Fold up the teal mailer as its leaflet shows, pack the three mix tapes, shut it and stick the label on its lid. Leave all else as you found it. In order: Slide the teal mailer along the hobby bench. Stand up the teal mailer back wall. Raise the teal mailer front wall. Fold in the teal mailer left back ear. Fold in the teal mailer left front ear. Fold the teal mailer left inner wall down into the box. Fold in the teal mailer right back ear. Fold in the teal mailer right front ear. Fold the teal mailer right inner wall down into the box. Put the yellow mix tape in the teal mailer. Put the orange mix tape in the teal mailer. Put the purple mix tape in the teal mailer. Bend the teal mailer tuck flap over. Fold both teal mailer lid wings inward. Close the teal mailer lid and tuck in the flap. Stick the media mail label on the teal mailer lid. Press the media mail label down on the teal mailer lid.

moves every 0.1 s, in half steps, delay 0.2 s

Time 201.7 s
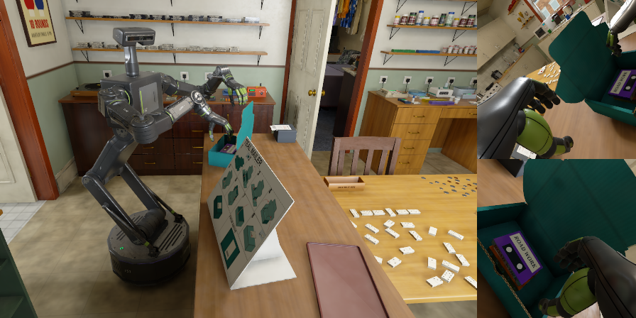C526 R484632571510599492599492515061t515509625i521586626m504583626r488583622l473585609e415600509 L504606641522594473441535573054t515486625i521418625m504416625r487419622l473417609e446617723

R474508467510466497500t500503500i500499500m500498500r500499500 L501450416492476491500t500499500i500504500r500502500l500502500
R475508466510466497500t500508499i500497499m500497499l500499500 L488452409494474490500i500503500m500505500r500502500l500502500
R475508466509466495500t500502500i500499500m500499500r500499500l500499500 L486452409494474490500t500497500m500499500r500503500l500503500
R476510468509466495500t500506500i500495500m500498500r500499500 L486452409493474488500t500492499i500504500m500501500
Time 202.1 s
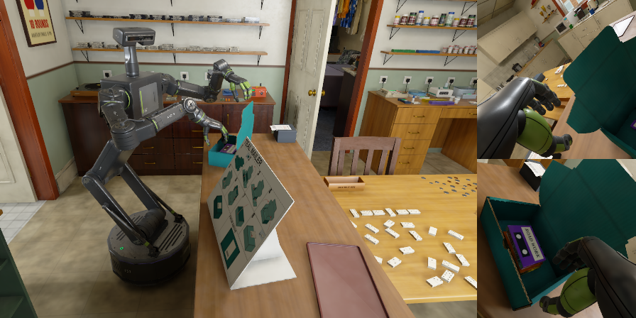C526 R478634564514599502591486539054t515513625i521583626m504581626r488582622l473584609e400602499 L508595624531591473431541560048t515484625i521422625m504421625r487421622l473419609e459613707

R479510468507466496500t500497500i500499500m500501500 L486454409493474488500t500497500i500502500m500501500
R484506477505474497500 L500466414496476489500t500494499i500504500m500504500
L523484421499480491500t500503500i500501500
L546500429502484492500
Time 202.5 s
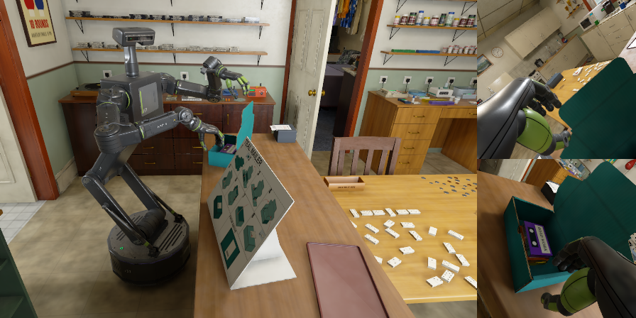C526 R474636557516598512577479560050t515515624i521579625m504580625r488581622l473583609e387603493 L507585601544587477424550542040t515479624i521425625m504422625r487424622l473422609e469605681

R500498504 L564514435507488491500i500499500m500501500
R499498503500500500500 L552516455506492494500
L522506482
L503498501
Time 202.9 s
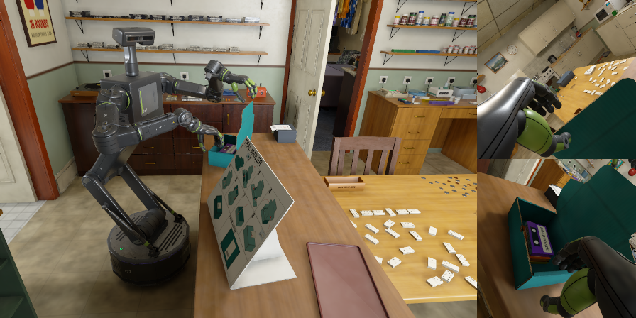C526 R474636557516598513577479561052t515513624i521580625m504581625r488581622l473583609e386603493 L518587587550585485423552536041t515481624i521425625m504425625r487424622l473422609e469602667

hold
hold
hold
R499516503 L499524503t500499500i500501500r500503500l500503500
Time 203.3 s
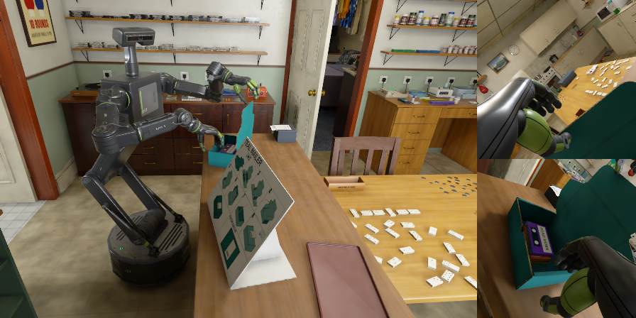C526 R473636557516598513577479561052t515513624i521580625m504581625r488581622l473583609e386603493 L518587587551585485423553536042t515481624i521425625m504425625r487424622l473422609e469602667

R499532503e497506499 L497550502t500493499i500504499m500502499r500506500l500506500
R498538504 L496560505t500496500i500505500m500505500r500505500l500503500
R497532502 L497554506t500497500l500503500e494530517
R497522502 L498534504t500499500i500501500m500500501
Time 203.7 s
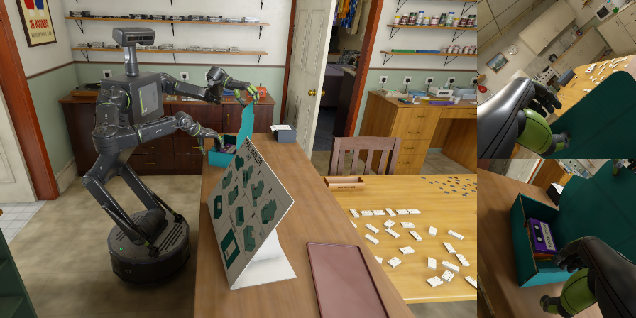C526 R474642557516598513577479561052t515513624i521580625m504581625r488581622l473583609e386604493 L518595587551585485423553536034t515477624i521429625m504427625r487429622l473426609e468608669

Lt501485497i500507498m500503499
Lt500501500i500501500m500501500
Rm500499502 Lt500494499i500504499m500503499r500506500l500506500
Lt499501502i500501501m500504501r500505500l500504500
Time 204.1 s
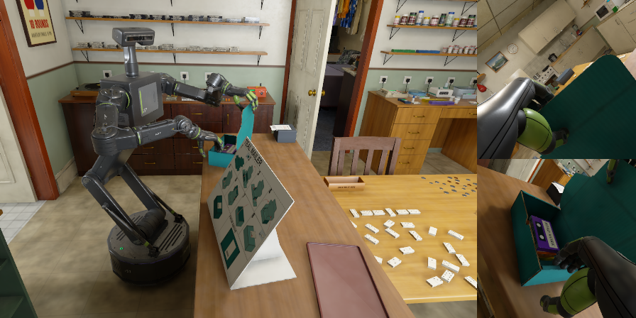C526 R474643557518597514576477560053t515513624i521580625m504581624r488581622l473583609e385605493 L518600587551585485423553536023t516469623i521434624m504430625r487429622l473428609e468610670

Rm499499502 Lt500499501i500503500r500505500l500505500
Rm499499502 Lt500499501i500502501m500504500r500505500l500505500
Lt500497500i500504500m500506499r500505500l500505500
Rm499499502 Lt500496500m500506500r500505500l500506500
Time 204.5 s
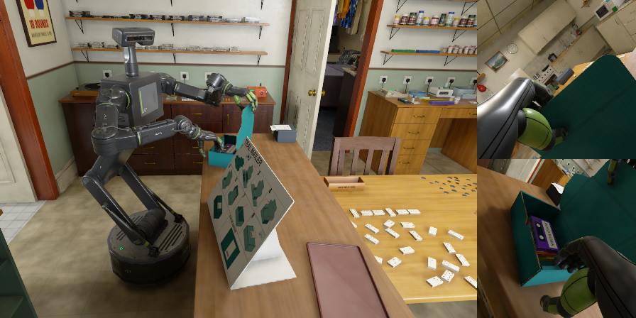C526 R474643557518597514576477560052t515513624i521580625m504580624r488581622l473583609e385605493 L518600587551585485423553536021t515471624i521436625m504434626r487436622l473434610e468610670

Lt500496500i500505500r500505500l500506500
Rm500500502 Lt500496500m500504500r500505500l500506500
Lt500496500i500504500m500505500r500506500l500506500
Lt500501500i500499500m500505500r500506500l500506500
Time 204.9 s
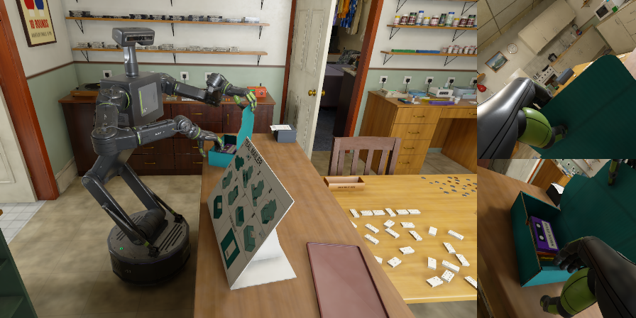C526 R474643557518597514576477560052t515513624i521580625m504580625r488581622l473583609e385605493 L518600587551585485423553536011t515467625i521440625m504440625r487442622l472442610e468610670

Rm500500502 Li500499500m500505500r500505500l500500499
Lm500505500
Lt501488497i500505499m500502499r500500499l501501499
Rm499500502 Lt502476491i499512496m500504497r500499500l500501500
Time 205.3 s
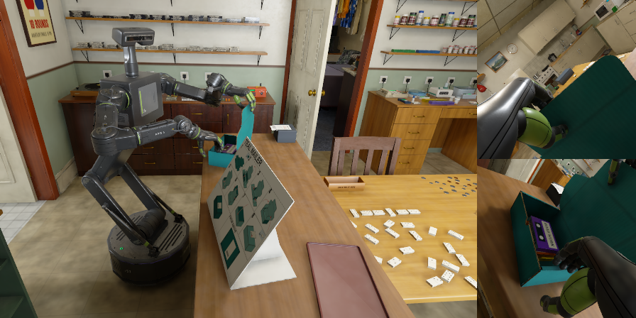C526 R474643557518597514576477560052t515513624i521580625m504580625r488581622l473583609e385605493 L518600587551585485423552536009t515468625i521440625m504447626r487449622l472444609e468610670

Lt504466484i499517493m500506495
Lm501507496l501502500
Lr500501500l501503499
Lm501508496
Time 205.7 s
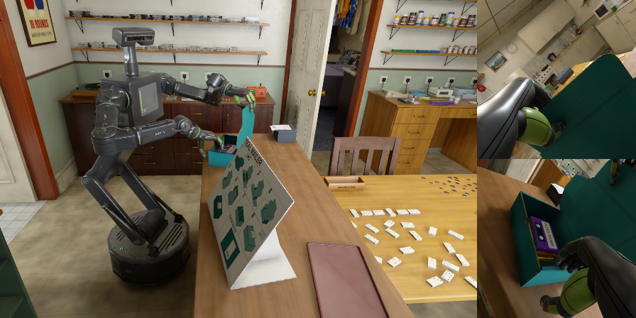C526 R474643557519597514576477560052t515513624i521580625m504580625r488581622l473583609e385605493 L518600587550585485423552536000t516460623i521446624m504448624r487447622l472444609e468610670

L497496502498498497500t503471486i499513495r500502500
Rm500501502 L489500504495498484500
L479502508492500470500
L477506509488500463500i500513494r501504498
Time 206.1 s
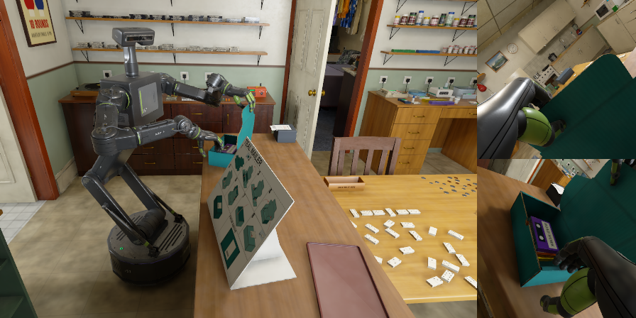C526 R474643557518597514576477560052t515513624i521580625m504580625r488581622l473583609e385605493 L517600587554583484425556535000t516460623i520446624m505448624r487448622l472445609e468612671

L482508508487500461500
Rm499501502 L485510506489500462500
L487510505489500462500
L490512506489500462500e480540521
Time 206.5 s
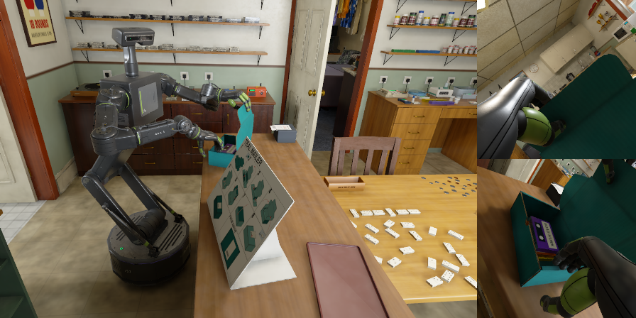C526 R474643557519597514576477560052t515513624i521580625m504580626r488581622l473583609e385605493 L514601589574564478443576530000t516460623i521446624m505448624r487449622l472445609e464621677

L491514505487500461500e480538521
L493514504487500461500
Rm500501501 L493516504489500462500
L493516504489498462500
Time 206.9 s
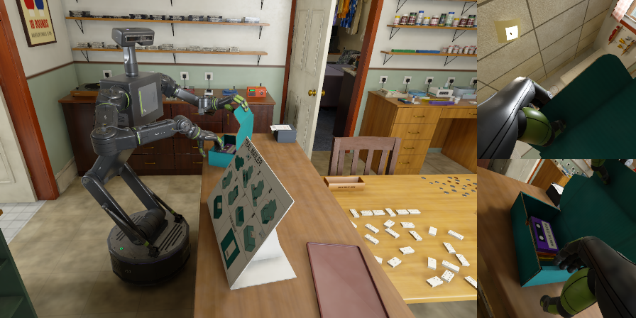C526 R473643557519597514576477560052t515513624i521580625m504580626r488581622l473583609e385605493 L512602589588540473466591523000t516460623i521446624m505448624r487449622l472445609e460629682

L495518503488498463500
L497518502488500463500e483524503
L497518502489500465500t502478490i500509496m500506497e488516500
L496518500493500476500t501492498i500503499m500502499r500501499l500501500
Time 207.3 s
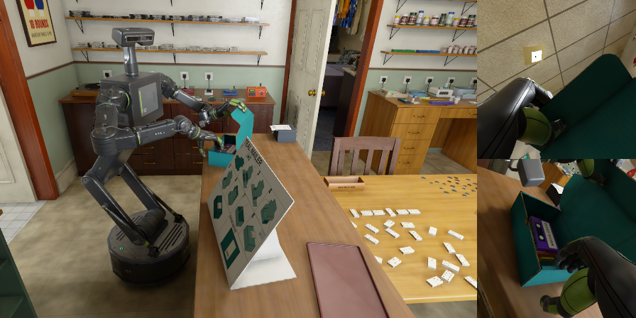C526 R473643557518597514576477560052t515513624i521580625m504581625r488581622l473583609e385605493 L511604590595513472492598516000t516460623i521446624m505448624r487449622l472445609e456635683

L495516496t500501500i500499500m500499500r500499500l500499500
Rm499501501 L496516493t500503500i499497500m500497500r500497500l500497500
L495518491t500501500i500501500m500500499r501500500l500499500
L495518491t500503500i500500499m500499499r500499500l500499500
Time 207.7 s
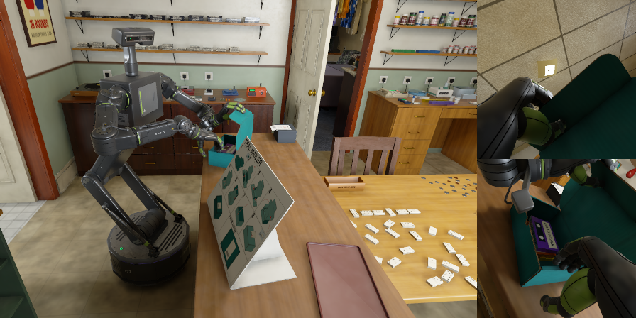C526 R474643557518597514576477560052t515513624i521580625m504580625r488581622l473583609e385605493 L509606589596501472502599513002t515461623i521443625m505445625r487446622l472443609e455637682

L494518494t500507501i500495500m500493500r500491499l499492500
L495522496500500504500t500511501i500488500m500487500r499485499l500489500
Rm500500502 L497524499t500507501r500490499l502489500
L497524499502500503500t500509500i501488500m500488500r501490500l501491500
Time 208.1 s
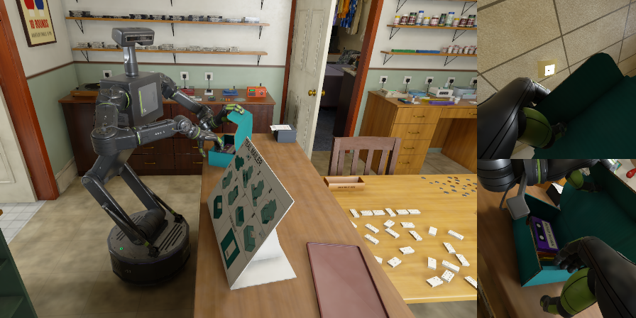C526 R473643557518597514576477560052t515513624i521580625m504581625r488581622l473583609e385605493 L508608588596502472502599512017t515468624i520435625m505437625r487437622l471435609e454638682

L498524501502500503500t500507500i501491500m499494500r501494500l501493500
L498522501t500508500i501491499m499496500r500494500l501493500
L498522501502500503500t500507500i500492499m500497500r500494500l501492499
L500524500503498505500i500495500m500498500l501494499
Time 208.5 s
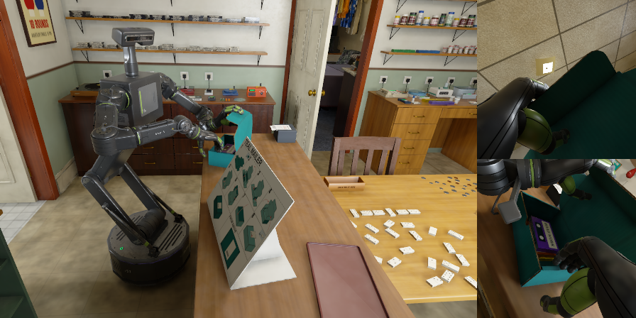C526 R474643557518597514576477560052t515513624i521580625m504581625r488581622l473583609e385605493 L507612589596504471500599512038t515476624i521421625m504426625r488427622l472425609e453640682

L500524500501498506500t500506500i500495500m500497500r500495500l501494499
L502524499501500506500i500498501r500497500
L503526501502500508500t500505501i500498501m501499500r501496499l501497500
L503528501503500510500t500503500i500500501l500497500
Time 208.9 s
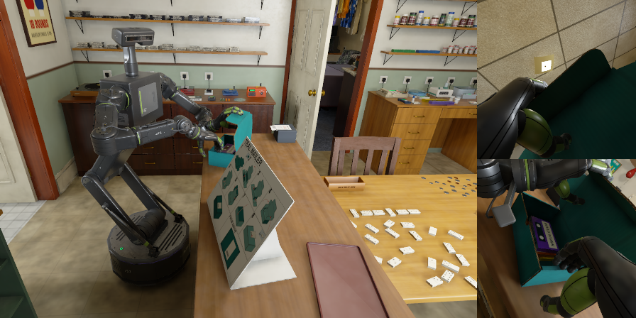C526 R473643557518597514576477560052t515513624i521580625m504581625r488581622l473583609e385605493 L507615589596506471497599513055t515484624i521413624m503416626r487418622l473415608e452641683

L504528500503500510500t500504500i500500501m501502499r501498499l500499501
L506528499503500510500i500502500m501505499l499500501
L504524500503500510500i500505500m501507499
L500504500504500511500i500507500m501510499r500503500e504494502
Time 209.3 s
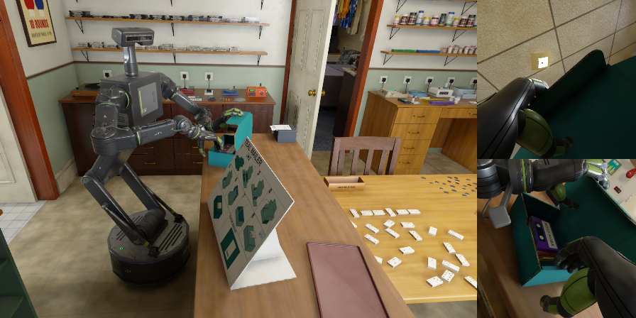C526 R473643557519597514576477560052t515513624i521580625m504581625r488581622l473583609e385605493 L507618589595511471493599514065t515489624i521407625m504409625r488412621l473413609e451642683

Rm500499502 L498482501506500515500i500508501m501511499r500504501
L501468502508498521500i500508501m501511499
L497464502508498525500i500503500m500503500r500503500l500502500
L478458506508500530500t500491499i500504500r500502500e519478496
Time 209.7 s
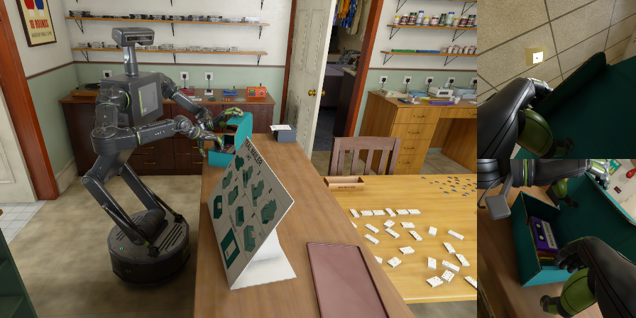C526 R474643557519597514576477560052t515513624i521580625m504580626r488581622l473583609e385605493 L506615589594521472484597518060t515489624i521413626m504416625r488416622l472414609e452640683

Rm500500501 L459450513508500530500t501482498i500507500m500501500e519474493
L438444518507500528500t502471494i499515499m500506499r500502500l500502500e519476484
L431446520508500525500t502476494i499514498m500508499r500504500l500504500e518480475
L453466514505500516500t499515502i500498500m500501501r500501500l500501500
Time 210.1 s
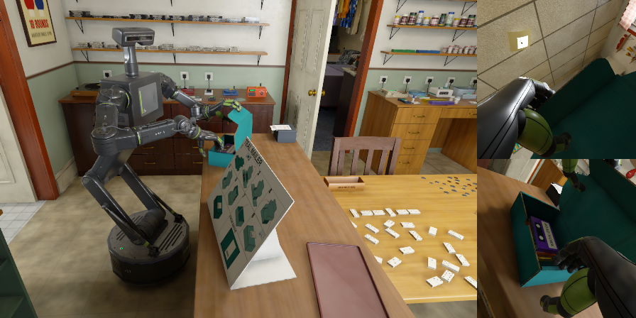C526 R474643557518597514576477560052t515513624i521580625m504580625r488581622l473583609e385605493 L498606591587542474464590523037t516472622i521422625m504419625r488418621l472416609e456635682

Rm499500501 L482488506501500506500
hold
hold
Rm499500502
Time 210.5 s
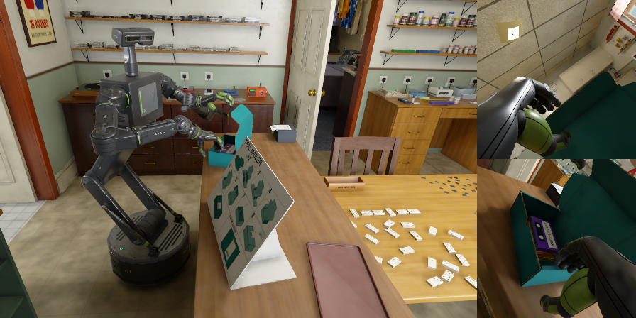C526 R474643557518597514576477560052t515513624i521580625m504580625r488581622l473583609e385605493 L492602593584549475457587525049t515485624i521420625m504420625r488419621l472417609e457634679

hold
Re505510504
Re502530508
R498514501e503544512
Re504548514
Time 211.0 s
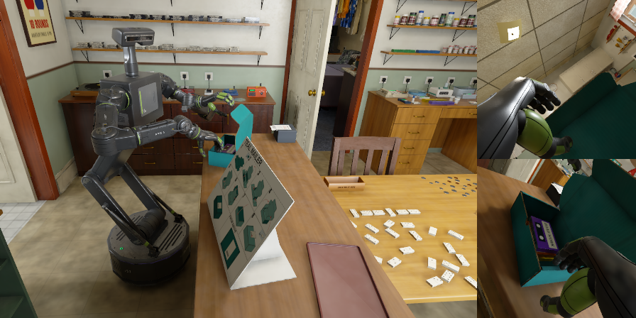C526 R474643557518597514576477560052t515513624i521580625m504580625r488581622l473583609e385608493 L492602593584549475457587525052t515487624i521420625m504420626r488419621l472417609e457634679

Re503550517
Re505552520 L499498503
Rm500501501e504552523
Re506554526
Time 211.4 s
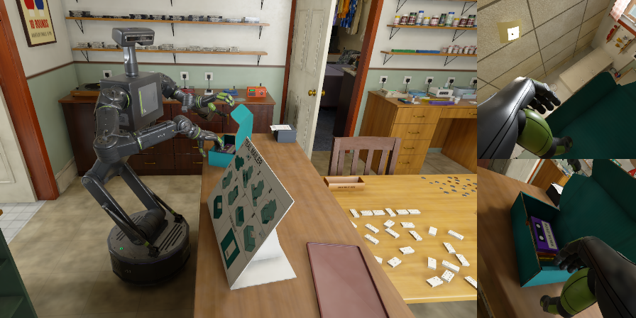C526 R474643557518597514576477561052t515513624i521580625m504580625r488581622l473583609e385618496 L492602593584549475457587525052t515487624i521420625m504420626r488419621l472417609e457634679

R498512501e507554528
R498512501m500501502e507548528
Re506528518
hold
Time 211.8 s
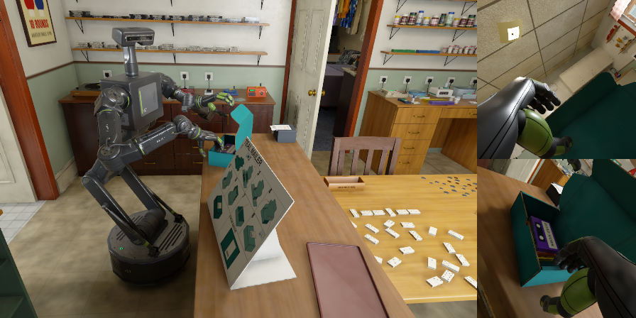C526 R474643557518597514576477561052t515513624i521580625m504580625r488581622l473583609e386626500 L492602593584549475457587525052t515487624i521420625m504420626r488419621l472417609e457634679

hold
Rm499502502
hold
R499500498499500505500 L504504514499504505500t500499500i500501500m500501500r500501500l500501500
R500474496499500510500 L510512541497510518500
